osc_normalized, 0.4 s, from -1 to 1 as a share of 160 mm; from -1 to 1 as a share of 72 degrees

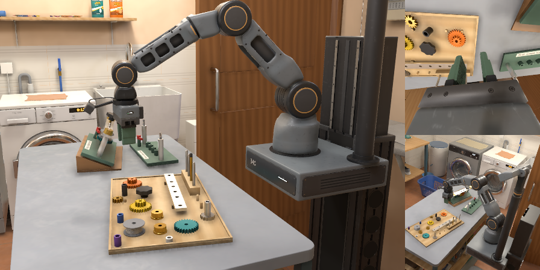R 567 -108 140, 0 -5 -100, 5 -100 5, 32. Base. Camera 804 1060 439, -36 -90 -24, -93 38 0

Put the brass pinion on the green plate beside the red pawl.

[0.132, 0.402, -0.077, 0.020, -0.012, -0.227, 0.32, 0.000, 0.000, 0.000]
